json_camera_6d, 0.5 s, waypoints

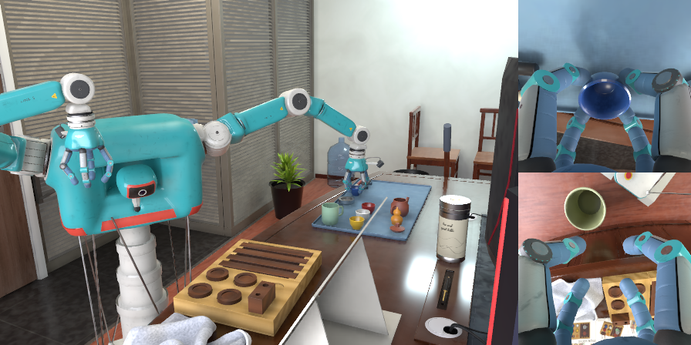R -404 15 1071, 3 96 27, 98 -9 19, 51, tips 0 -32 123, 32 0 123, 0 32 123, -32 0 123. L 374 63 1739, 2 96 27, 41 24 -88, 40, tips 0 27 123, 26 0 122, 0 -27 123, -26 0 123. Base. Camera 564, -3 -96 -26
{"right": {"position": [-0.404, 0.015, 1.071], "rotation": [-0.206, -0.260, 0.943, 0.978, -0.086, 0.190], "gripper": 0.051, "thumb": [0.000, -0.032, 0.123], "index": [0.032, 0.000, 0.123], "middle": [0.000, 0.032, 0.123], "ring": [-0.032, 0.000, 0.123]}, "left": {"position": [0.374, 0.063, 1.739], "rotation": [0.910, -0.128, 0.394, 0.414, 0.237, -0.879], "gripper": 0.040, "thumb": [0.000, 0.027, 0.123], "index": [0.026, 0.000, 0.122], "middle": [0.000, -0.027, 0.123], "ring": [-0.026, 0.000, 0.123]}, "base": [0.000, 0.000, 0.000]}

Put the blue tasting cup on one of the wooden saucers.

{"right": {"position": [-0.404, 0.015, 1.070], "rotation": [-0.206, -0.260, 0.943, 0.978, -0.086, 0.190], "gripper": 0.051, "thumb": [0.000, -0.032, 0.124], "index": [0.032, 0.000, 0.123], "middle": [0.000, 0.032, 0.123], "ring": [-0.032, 0.000, 0.123]}, "left": {"position": [0.371, 0.049, 1.737], "rotation": [0.910, -0.128, 0.394, 0.414, 0.237, -0.879], "gripper": 0.025, "thumb": [0.000, 0.013, 0.117], "index": [0.008, 0.000, 0.115], "middle": [0.000, -0.007, 0.114], "ring": [-0.007, 0.000, 0.115]}, "base": [0.000, 0.000, 0.000]}
